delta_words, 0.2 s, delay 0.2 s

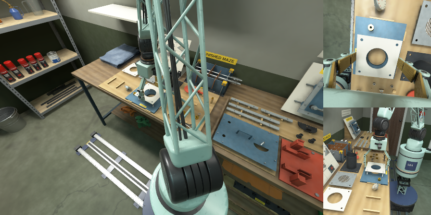R -79 615 691, -2 100 2, 55 0 83, 155. Base. Camera 678, 0 74 67, 100 0 0

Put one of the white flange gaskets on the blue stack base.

R right 5 down 13 near 3 tipnear 1 tipright 1 close 6 B500500500
